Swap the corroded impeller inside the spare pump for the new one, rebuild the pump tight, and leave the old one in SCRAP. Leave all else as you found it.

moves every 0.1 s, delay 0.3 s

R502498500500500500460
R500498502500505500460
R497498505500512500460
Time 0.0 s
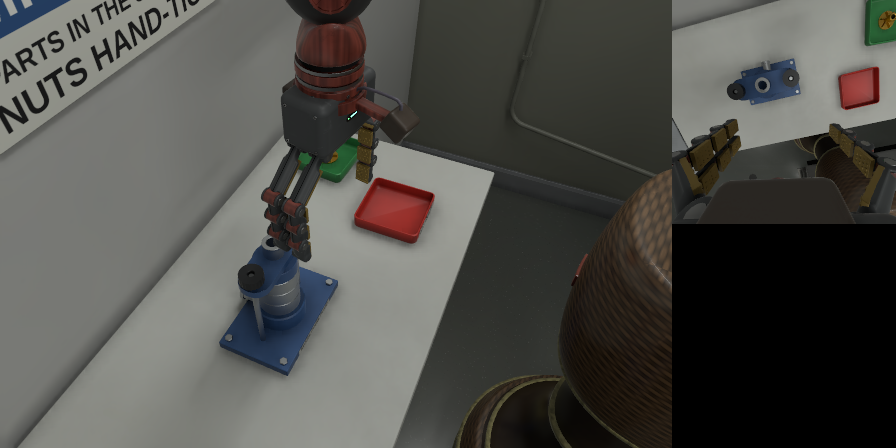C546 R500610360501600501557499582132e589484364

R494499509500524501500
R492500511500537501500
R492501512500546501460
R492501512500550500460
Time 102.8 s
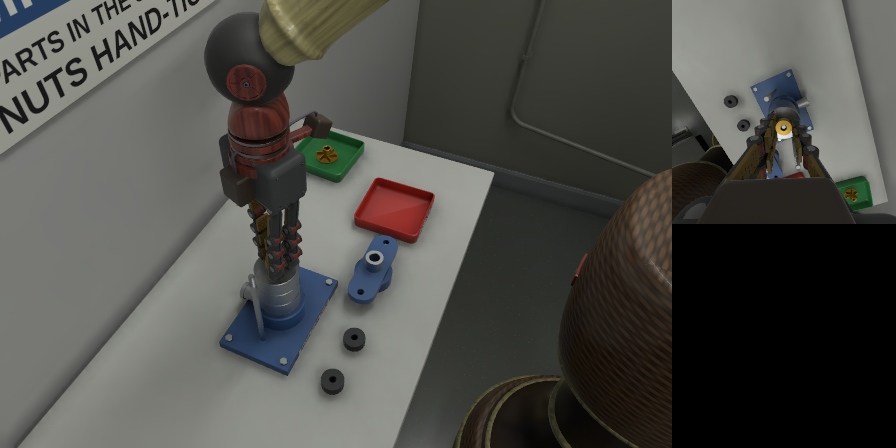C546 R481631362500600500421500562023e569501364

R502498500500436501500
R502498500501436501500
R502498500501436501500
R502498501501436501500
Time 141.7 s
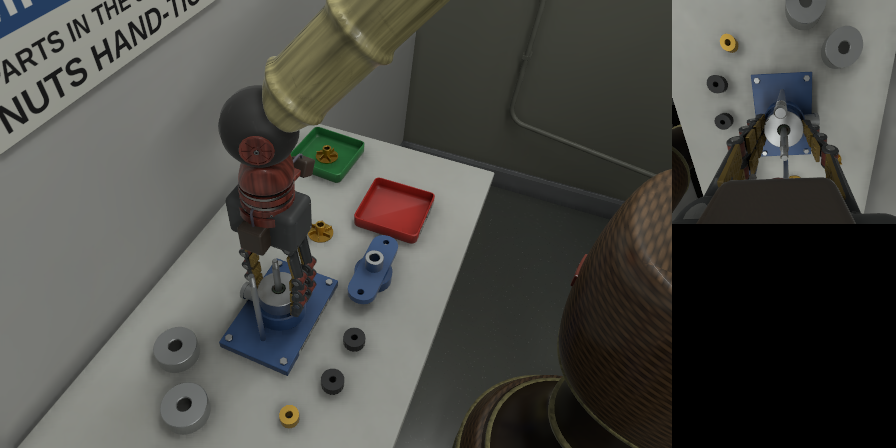C546 R481649361500600500409500541058e562510364

R501479500
R502468500
R502460500
R501456500
R501455500
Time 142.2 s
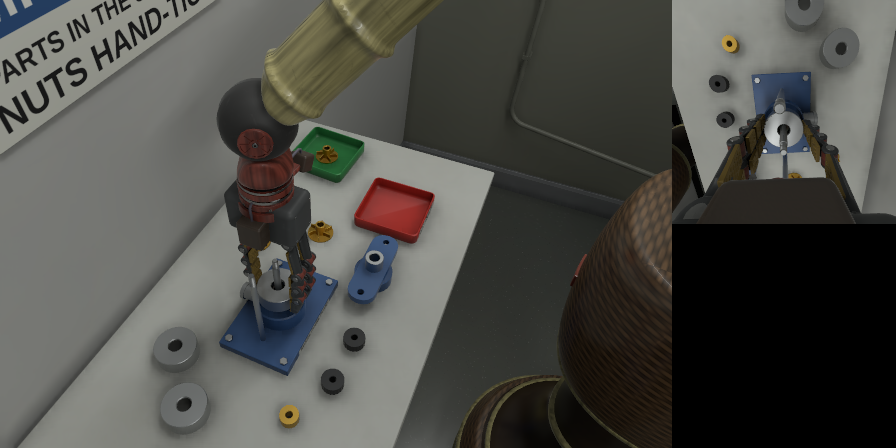C546 R481647362500600500409500541058e563508364

R501455499
R505459492
R510464482
R518476469
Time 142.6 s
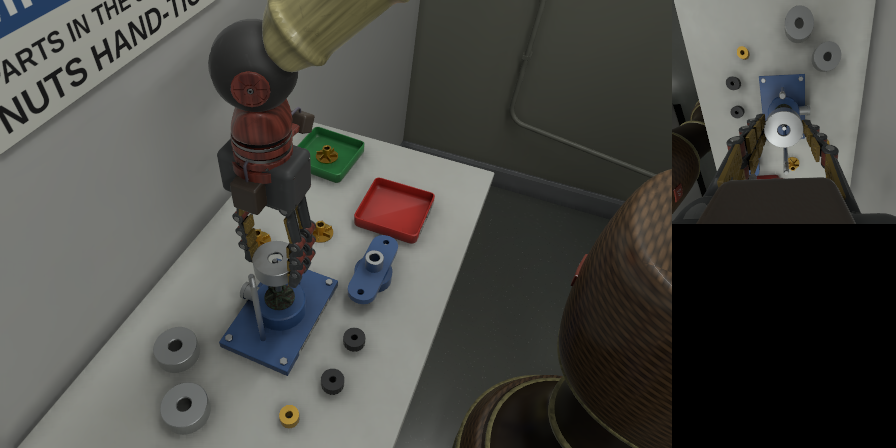C546 R481630361500600500409500541058e569501364

R524486456
R528495446
R531499442
R531504442
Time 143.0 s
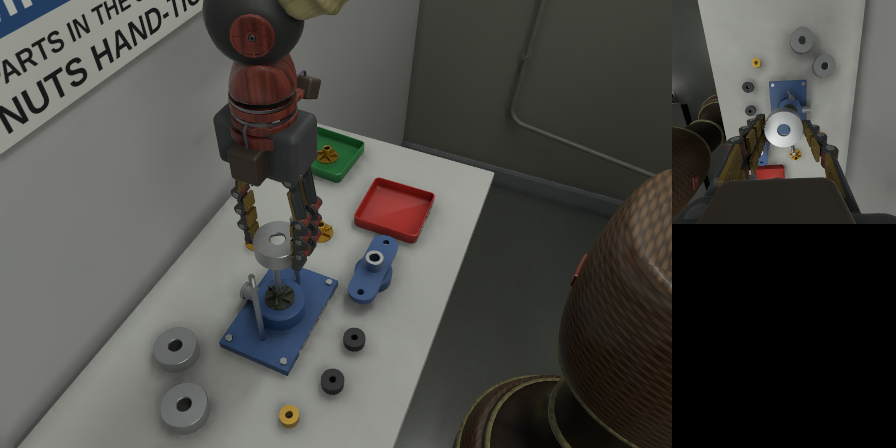C546 R484616355500600500409499541058e577494361

R530512443
R527525449
R522540458
R517552471
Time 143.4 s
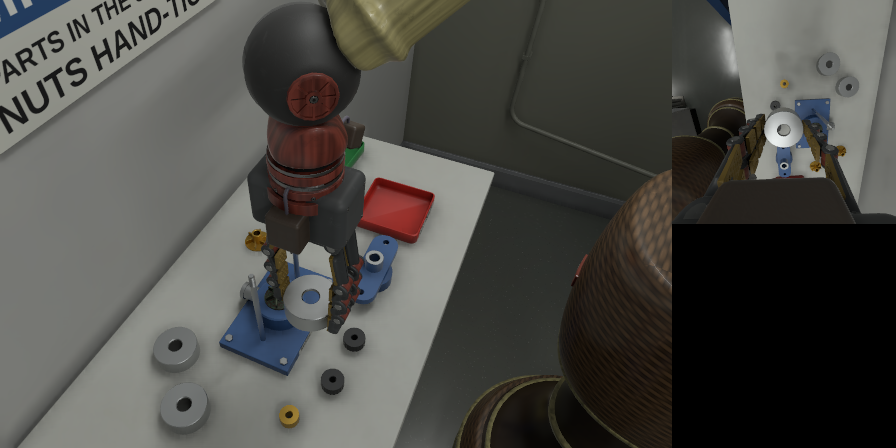C546 R494616335499600501409499541058e584491352

R510559483
R505557493498500500500
R502552499
R501541501
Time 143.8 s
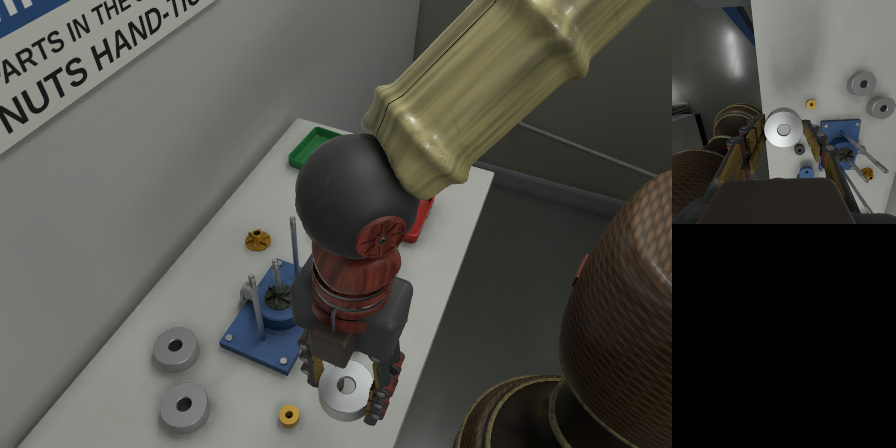C546 R505631314500600501409499541058e582496343

R502531501
R501520501
R501512501
R501507501500500500514
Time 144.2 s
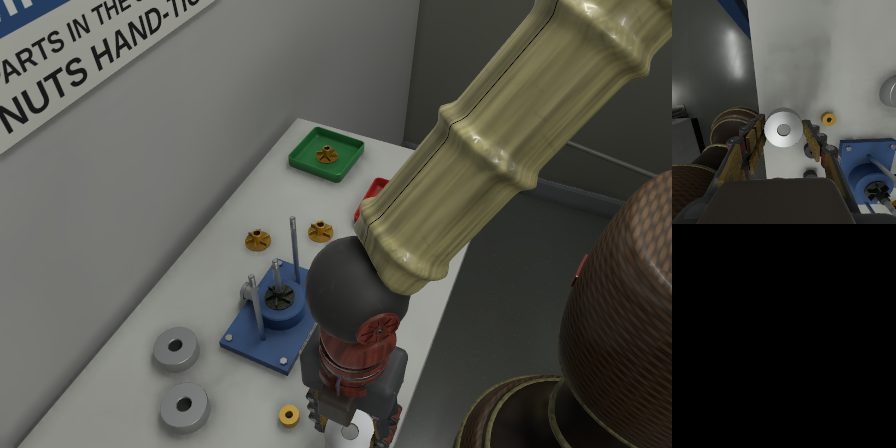C546 R506653312501600500409501541058e573506339

hold
hold
hold
hold
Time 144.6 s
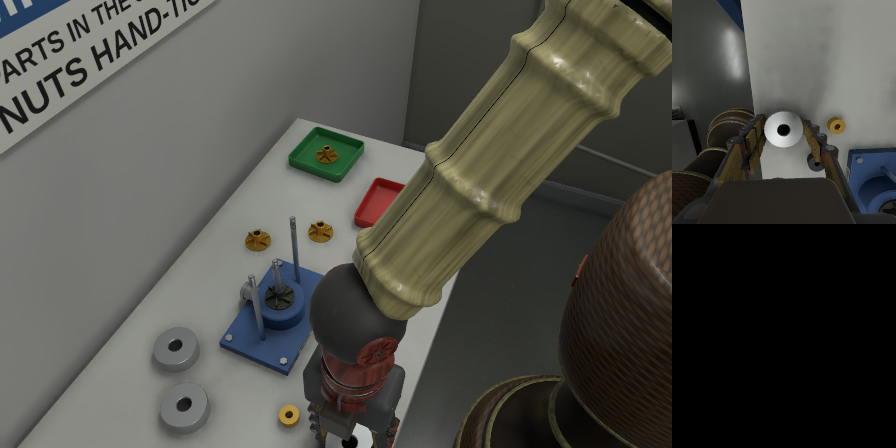C546 R506660312500600500409500541058e570510338

hold
hold
hold
R502493501
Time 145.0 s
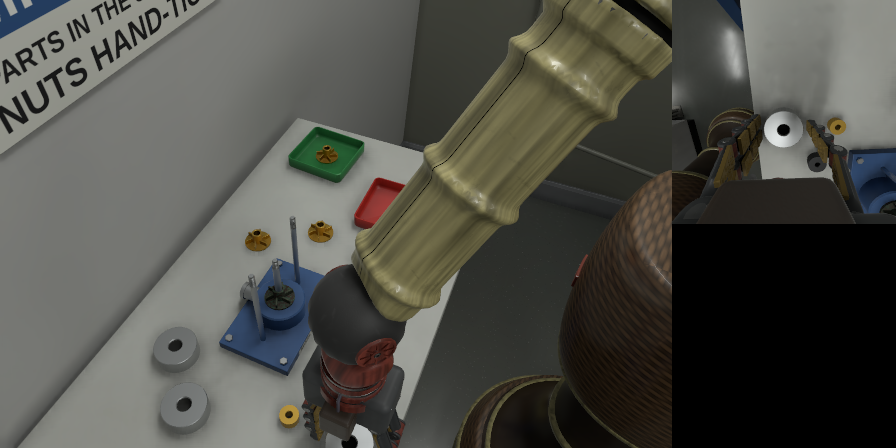C546 R506660312500600500409500541073e570510338

R502485501
R501471500500500501500
R501460500500500501460
R500446502500500500460
R499438506500500499460
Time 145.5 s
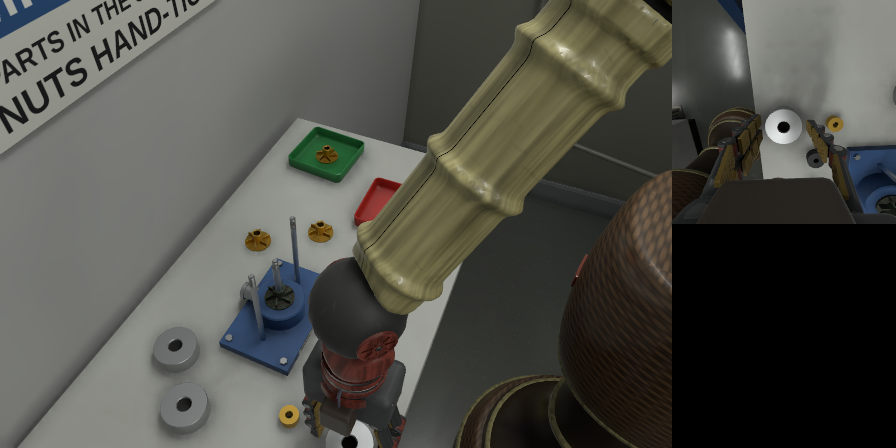C546 R506657312500600500409500541072e571509338

R494436515
R488440526500500500460
R481452539501500500464
R475465550
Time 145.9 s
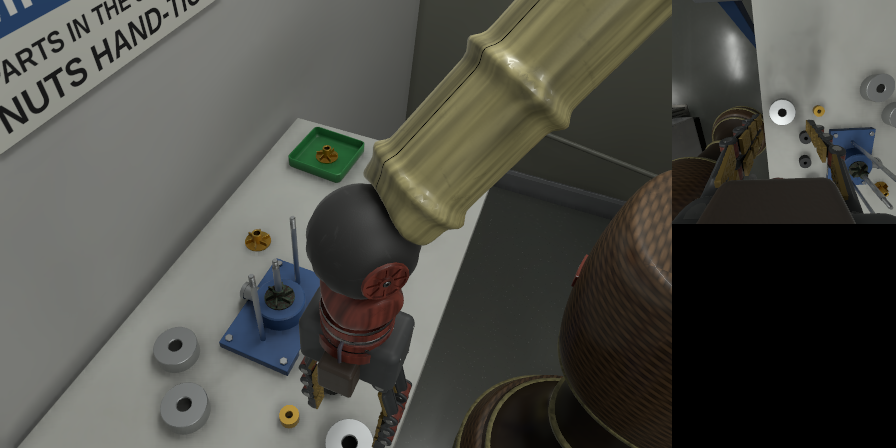C546 R505639313500600500409500541070e579498342

R472482558
R471492560
R472497559
R474499556
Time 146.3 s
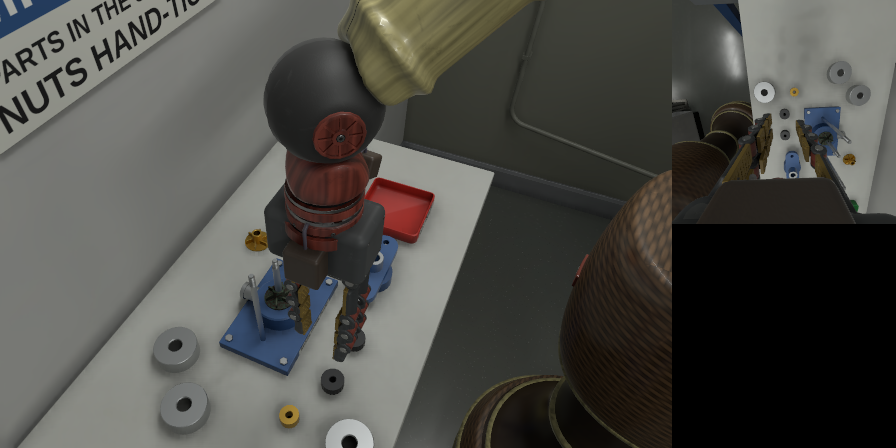C546 R497618330499600500409500541034e584492351

R479507548
R484516537
R490528522
R496536510
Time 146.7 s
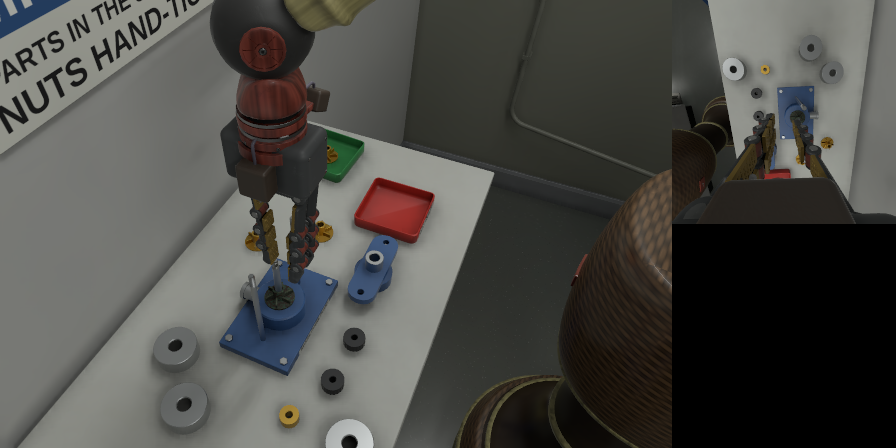C546 R486617351500600499409500541028e577494360

R500541503
R501539501
R501536501
R501531501
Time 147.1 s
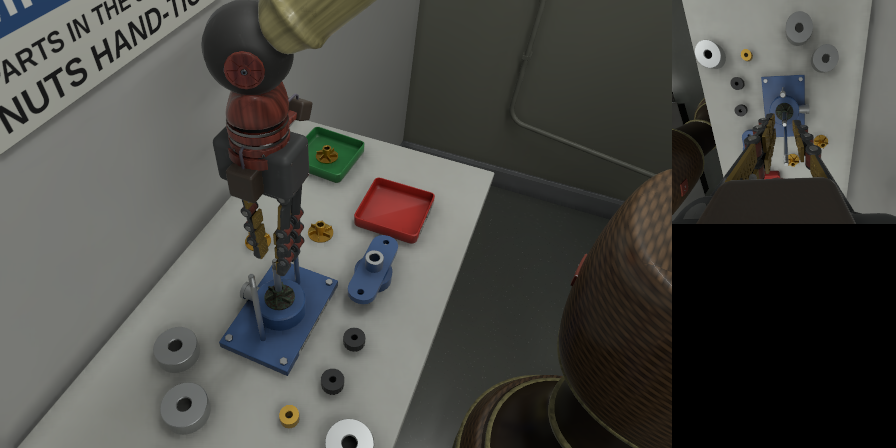C546 R481630361501600500409501541028e570500364

R502522501
R502513500
R502505500
hold
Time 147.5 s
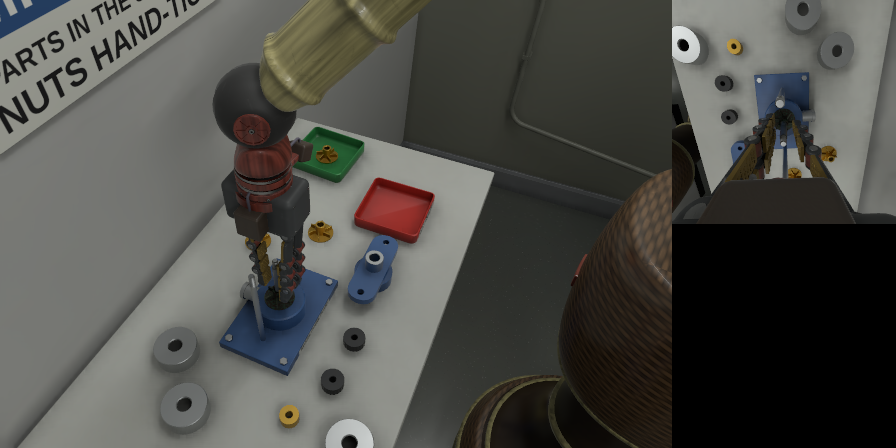C546 R481645362500600500409500541028e564507364

hold
hold
hold
R502498500500500500483
hold
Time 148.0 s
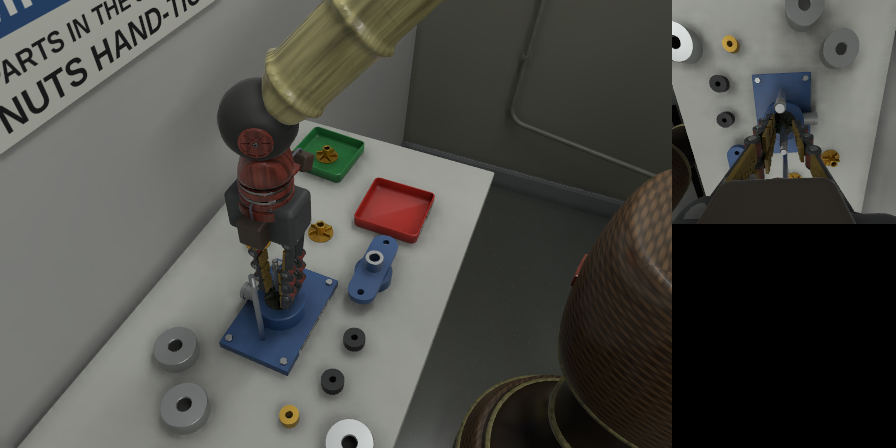C546 R481647362500600500409500541028e562509364

hold
hold
hold
hold
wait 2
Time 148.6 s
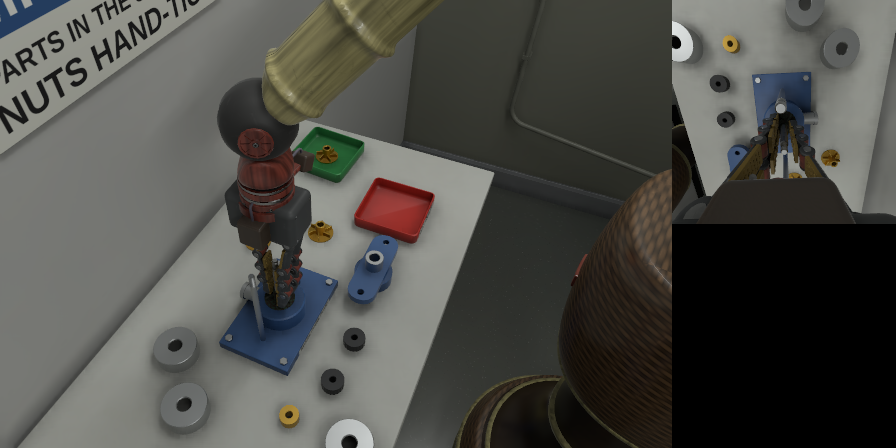C546 R481647362500600500409500541016e562509364

R501495500
R501489500
R501481500
R502473500
R502468500
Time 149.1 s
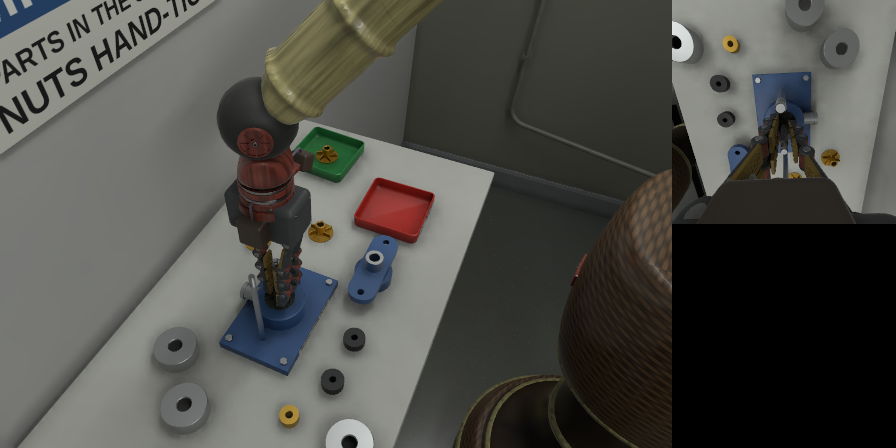C546 R481647362500600500409500541015e562509364

R501466500
R502468500
R502468500
R502466501
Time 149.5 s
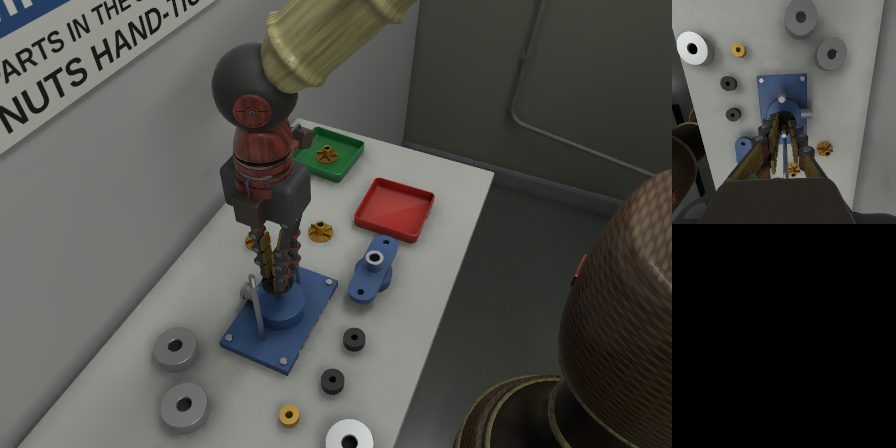C546 R481636362500600500409500541015e566504364

R503464503
R509465509
R518472519
R528480531
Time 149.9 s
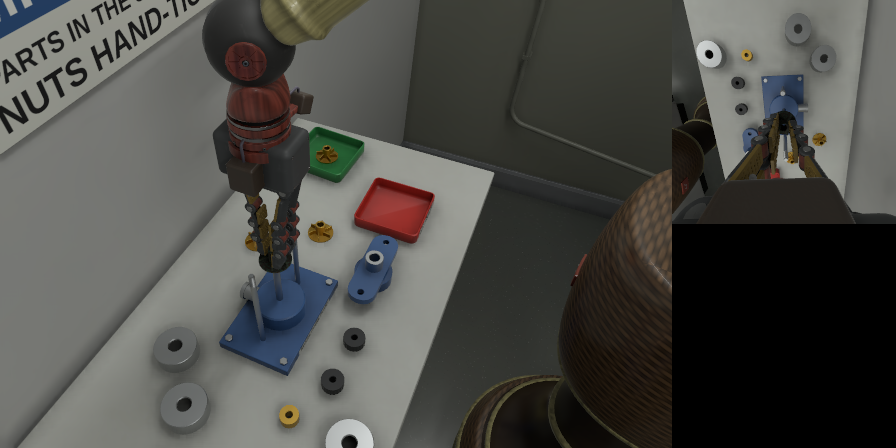C546 R481624362500600500409500541015e571499364

R537490542
R543496549
R545499552
R545499552
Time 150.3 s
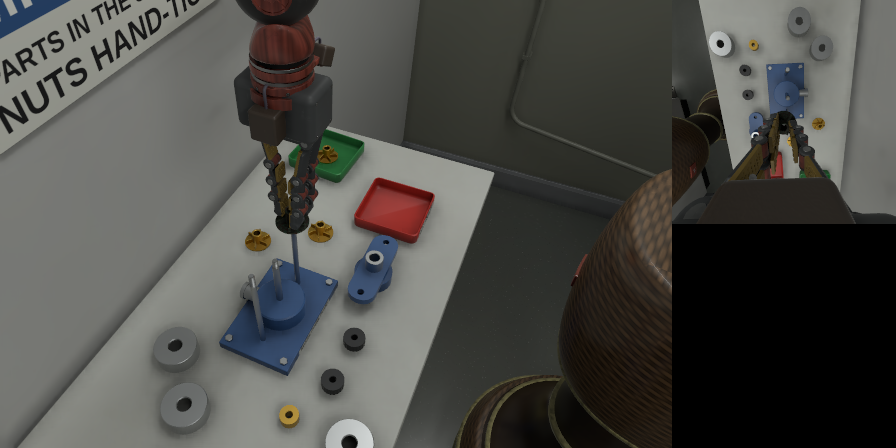C546 R489614371499600500409500541015e580492367

R546500552
R545504551
R544511550
R540525546
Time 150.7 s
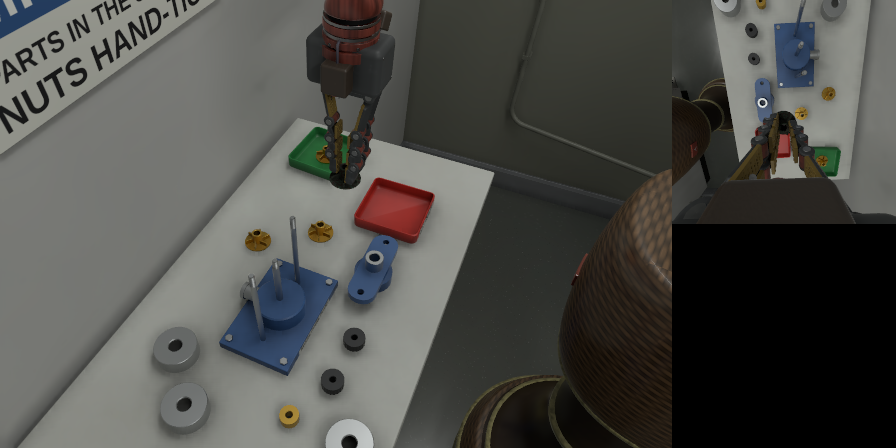C546 R507614391499600499409500541015e592486374

R533540538
R523551527
R514555516
R507550508
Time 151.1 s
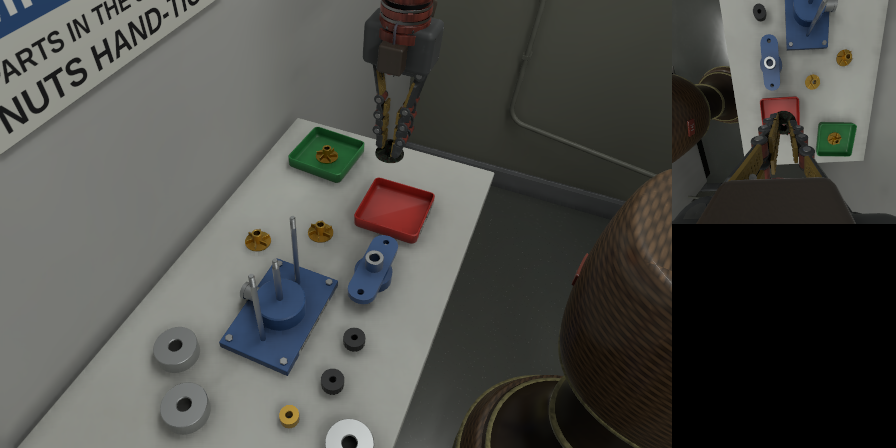C546 R523621410500600499409500541015e600484381

R504541502
R502529500
R502518499
R501509500
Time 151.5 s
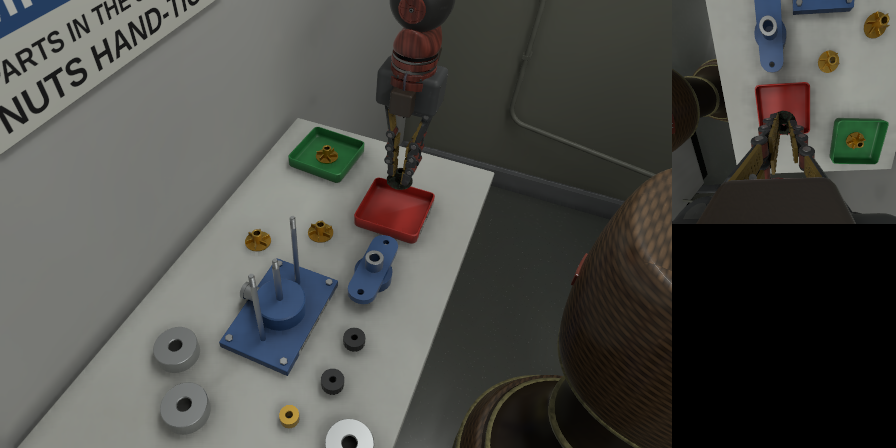C546 R528642416501600499409501541015e592492388

hold
hold
hold
R499500496
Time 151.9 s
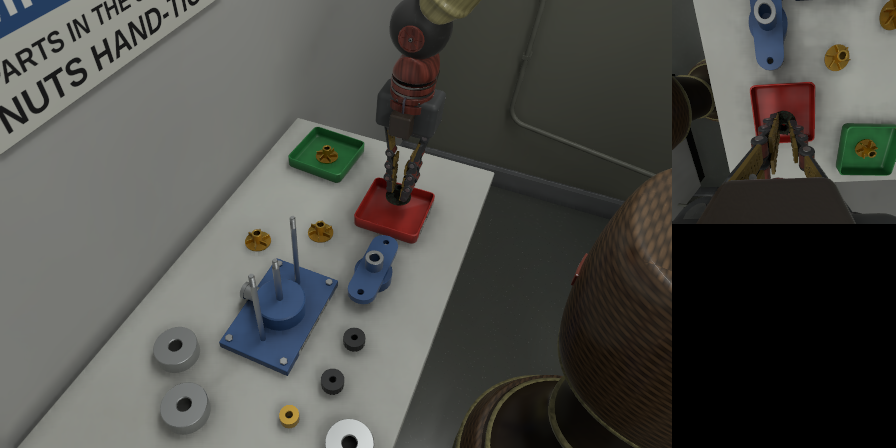C546 R528649416500600500409500541015e587496390

R497503492
R498511493
R500518496
R502517499
R501510501500500501514
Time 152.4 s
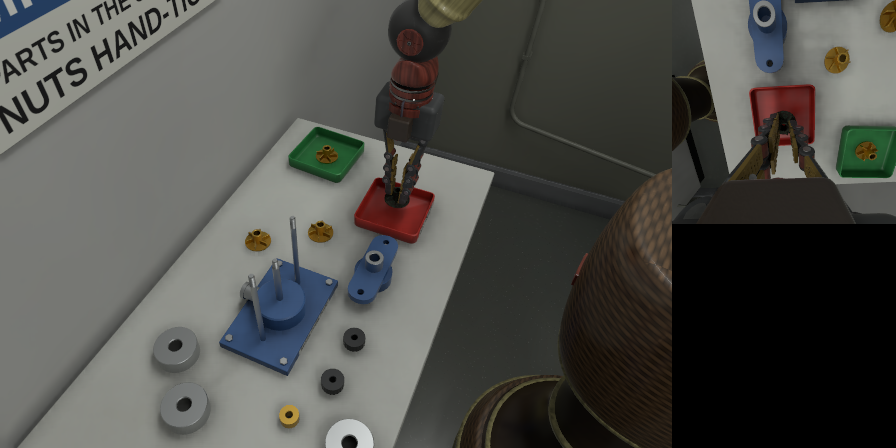C546 R528650415500600500409500541015e586497389

R501503501500500501513
R502500500
hold
hold
